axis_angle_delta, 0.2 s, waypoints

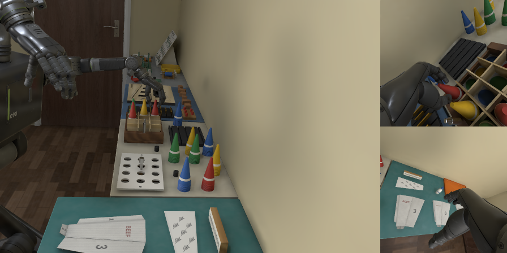R 400 -320 435, 0 0 -100, 99 -15 0, 96, tips 15 -12 123, 21 106 124, 4 106 125, -13 107 122, -28 104 102. L 418 569 117, 9 0 -100, -100 0 -9, 26, tips 15 -27 125, 24 -67 125, 7 -67 125, -10 -40 60, -22 -40 54. Base. Camera 819 -1018 680, -12 92 -38, 98 17 10

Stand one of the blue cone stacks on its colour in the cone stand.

right position: 0.0 0.0 0.0; rotation: 0.44 0.90 -0.07 0.1
left position: 0.0 0.1 0.5; thumb: 0.0 0.0 0.0; index: 0.0 0.0 0.0; middle: 0.0 0.0 0.0; ring: 0.0 0.0 0.1; little: 0.0 0.0 0.4
